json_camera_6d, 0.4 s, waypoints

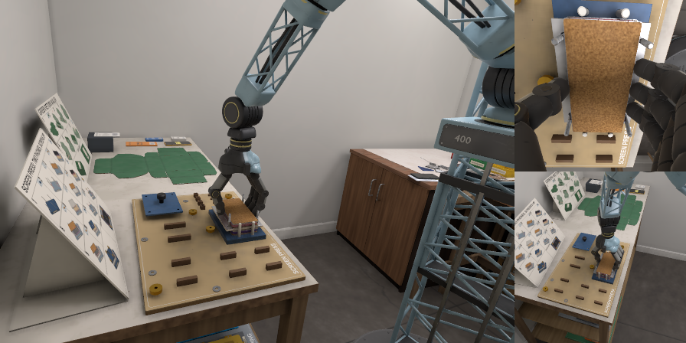R -60 102 914, -8 94 33, 92 -6 39, 72, tips 0 -49 176, 30 46 178, 0 46 178, -30 46 178. Camera 472, 9 -94 -32
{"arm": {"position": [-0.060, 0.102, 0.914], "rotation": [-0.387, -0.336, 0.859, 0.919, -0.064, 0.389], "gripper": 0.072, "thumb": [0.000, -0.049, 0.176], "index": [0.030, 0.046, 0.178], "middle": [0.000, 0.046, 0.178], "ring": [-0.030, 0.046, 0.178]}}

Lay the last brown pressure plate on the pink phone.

{"arm": {"position": [-0.060, 0.103, 0.915], "rotation": [-0.387, -0.337, 0.858, 0.919, -0.063, 0.390], "gripper": 0.070, "thumb": [0.000, -0.050, 0.176], "index": [0.030, 0.045, 0.178], "middle": [0.000, 0.045, 0.178], "ring": [-0.030, 0.045, 0.178]}}
